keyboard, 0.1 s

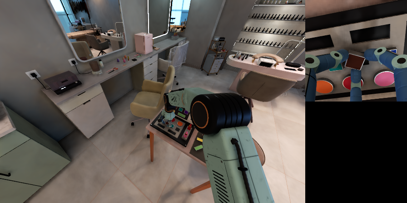R 108 653 450, 0 100 0, -25 0 97, 28, tips 0 -22 146, 20 11 146, -19 11 146. Base. Camera 689, 0 69 72, 100 0 0

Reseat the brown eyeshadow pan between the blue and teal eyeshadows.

> r3 w1 i1 q4 x15
